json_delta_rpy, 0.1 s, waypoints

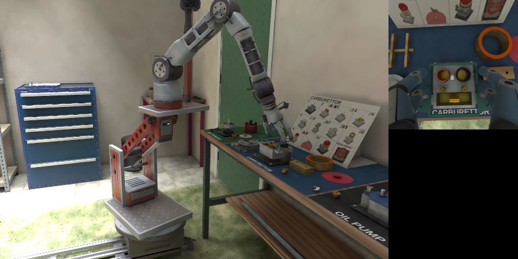R 768 246 113, 14 40 -91, 94 -34 0, 98, tips 18 -58 147, 18 57 147, -18 58 146, -18 -58 147. Base. Camera 1515 -885 473, -75 62 -25, 63 77 1

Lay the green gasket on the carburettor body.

{"arm": {"position": {"x": 0.0, "y": 0.0, "z": -2.5}, "rotation": {"roll": -0.8, "pitch": -0.4, "yaw": 0.0}, "thumb": {"thumb_x": 0.0, "thumb_y": -0.1, "thumb_z": 0.0}, "index": {"index_x": 0.0, "index_y": 0.3, "index_z": 0.0}, "middle": {"middle_x": 0.0, "middle_y": -9.0, "middle_z": 1.0}, "ring": {"ring_x": 0.0, "ring_y": 8.9, "ring_z": 1.0}}, "base": {"forward": 0.2, "left": 0.1, "turn_left": 0.0}}
